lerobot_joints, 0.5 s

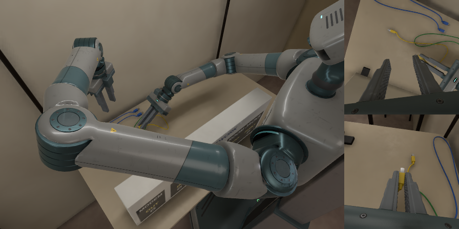R joints 55 23 -76 96 -115 41 -9, 621 120 131, 21 75 -63, 96 -27 0, 12. L joints 113 37 -112 91 -72 79 67, 665 227 361, 4 -4 -100, 31 -95 5, 46. Torso joints 825. Base. Camera 125 532 997, 37 -50 -78, -80 -59 0
{"right_j1.pos": 55.3, "right_j2.pos": 22.9, "right_j3.pos": -75.9, "right_j4.pos": 95.8, "right_j5.pos": -114.9, "right_j6.pos": 41.1, "right_j7.pos": -9.2, "right_grip.pos": 9, "left_j1.pos": 113.4, "left_j2.pos": 36.7, "left_j3.pos": -112.3, "left_j4.pos": 90.9, "left_j5.pos": -71.6, "left_j6.pos": 78.9, "left_j7.pos": 67.2, "left_grip.pos": 36, "t1.pos": 825.3, "forward.pos": 0.0, "left.pos": 0.0, "turn_left.pos": 0.0}

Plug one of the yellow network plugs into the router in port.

{"right_j1.pos": 54.5, "right_j2.pos": 41.2, "right_j3.pos": -73.0, "right_j4.pos": 112.2, "right_j5.pos": -110.4, "right_j6.pos": 42.6, "right_j7.pos": -8.9, "right_grip.pos": 0, "left_j1.pos": 106.8, "left_j2.pos": 26.9, "left_j3.pos": -113.3, "left_j4.pos": 87.5, "left_j5.pos": -70.0, "left_j6.pos": 70.3, "left_j7.pos": 89.6, "left_grip.pos": 36, "t1.pos": 825.2, "forward.pos": -0.1, "left.pos": 0.1, "turn_left.pos": 0.0}
